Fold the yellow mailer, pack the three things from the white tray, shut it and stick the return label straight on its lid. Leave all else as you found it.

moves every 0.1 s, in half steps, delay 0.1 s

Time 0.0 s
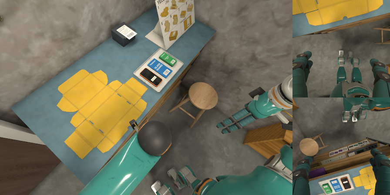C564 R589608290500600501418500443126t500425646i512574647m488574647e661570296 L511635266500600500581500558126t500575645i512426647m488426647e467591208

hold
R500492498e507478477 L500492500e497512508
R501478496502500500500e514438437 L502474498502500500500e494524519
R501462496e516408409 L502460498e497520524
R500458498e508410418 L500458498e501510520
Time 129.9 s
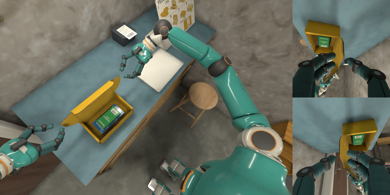C564 R488635344439570463559509419024t500480645i512520646m488520646e594616349 L432633280526569568411490544023t500521645i512480646m488480646e455625185

R478522483520506486500t500504500i500496500m500495500 L513524528484496518500t500495500i500505500m500505500
R476518485520504484500t500503500i500496500m500496500e465476491 L511520528482496518500t500495499i500504499m500504499
R480518485518504484500t500505498i500497499m500496499 L511520526482494516500t500489496i500509497m500509497
R487512490511504489500t500513495i500491497m500491497 L508512515486496512500t500482492i500514495m500514495
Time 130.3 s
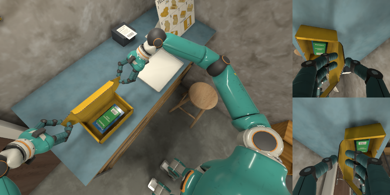C564 R483640341445580477556516419015t500484645i512516646m488515647e587612347 L435639286514579559412483543012t500515645i512486646m488485646e456622191

R496504498507502495500t500520491i500485494m500485494 L503504504t500500501i500501501m500501501
R500502500t500497502i500498501m500497501 L500500500498500502500t500507503m500496502
R500500498500502500500i500504503m500504502 L500500498498498500500t500498499i500501500m500503499
R502500496496514498500t500502499i500500501m500497499 L504502499498486498500t500485493i500511495m500512495
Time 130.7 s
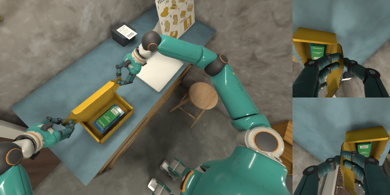C564 R483641340448583482556517419002t500490644i512509645m488510646e586612347 L435640287510583555412481543007t500513645i512489646m488488646e456621192

R505500493492526497500t500516493i500490496m500489495 L508500497499474494500t500477488i500517492m500518492
R505498491492532497500t500524488i500484492m500483492 L511498495499468492500t500482491i500513494
R505498489493532495500t500519490m500484493 L511498495497466492500t500483491m500516493
R505500489493532495500m500482492 L511500495497466492500
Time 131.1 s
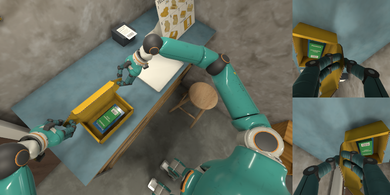C564 R484641339446584488539512409000t500493643i512507644m488510645e588610347 L437640286503583555404486525000t500508643i512494644m488491645e456622189

R505500491492532497500i500489495 L510500497499468492500m500516493e499494490
R504500488490534497500t500518490 L512500498499468492500
R504498488490534497500 L512498500499466490500
R504502486490532499500 L512502500499466490500
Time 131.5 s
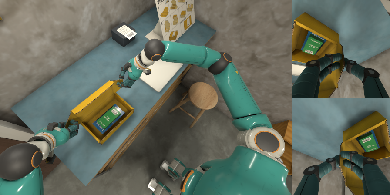C564 R485641337446584496516505401000t500493643i512506644m488509645e588609347 L439640286495584554400493501000t500508643i512494644m488491645e456621188

R504500488490532499500 L512500500501468490500
R502500488490532499500 L514500500503468490500
R502500486490534501500 L514500500503468490500
R500500484490534503500 L514500502503468490500
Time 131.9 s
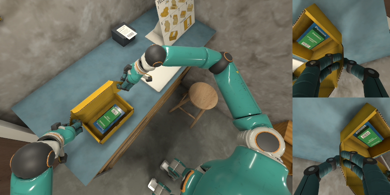C564 R485641334447585503492498400000t500493643i512506644m488510646e588608347 L442640286488584553403501477000t500507643i512494644m488490645e456622187

R500502486491534505500e500494500 L514500502505466493500t500483491m500517492
R500502486491532505500e498494500 L516500504507466493500
R500502486491532505500e492494497 L516500504509468493500
R498502486493534507500t500517491m500481490e490500497 L516502504511468495500
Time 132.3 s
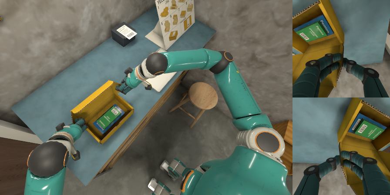C564 R485641331445583511468491406000t500493643i512506644m488510646e587607347 L445640286480583552412508454000t500507643i512494644m488490645e456623188

R500504484495532509500e490502497 L516502502510468497500
R502508482496530512500 L516506500514470500500m500518491
R502506482500530516500 L518504500518472502500
R504510482502530518500 L518508498518472504500
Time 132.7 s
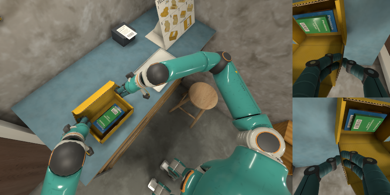C564 R485642328442579522448485416000t500494643i512506644m488510646e586608346 L448641286469579554425514436000t500507643i512494644m488490646e456626188

R504510482503528521500 L518508498519474506500
R506514483507524523500 L521510497523478511500
R510518481511518524500t500516491m500479489 L521514493524482515500m500519490
R514520484517512524500 L519518490524488519500e503530478
